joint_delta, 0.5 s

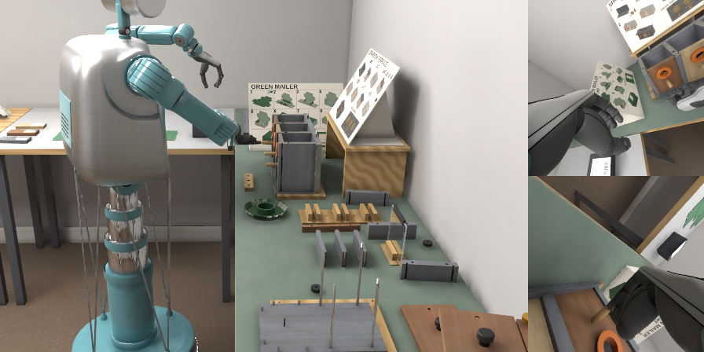R joints 55 -7 -85 62 -9 -45 -29, 578 121 100, 95 -18 -24, 6 89 -46, 0, tips 21 44 80, 17 48 124, 6 43 74. L joints 107 73 -97 125 66 -70 56, 460 309 302, 0 0 -100, -100 0 0, 29, tips 15 -25 124, 24 -68 125, 6 -69 125. Torso joints 379. Base. Camera -421 -1787 788, 44 82 -36, 88 -47 2

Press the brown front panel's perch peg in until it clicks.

R507496504463505534499500t500501501i500500500m500501500 L500497500498500500501499t500500500i500500500m500500500
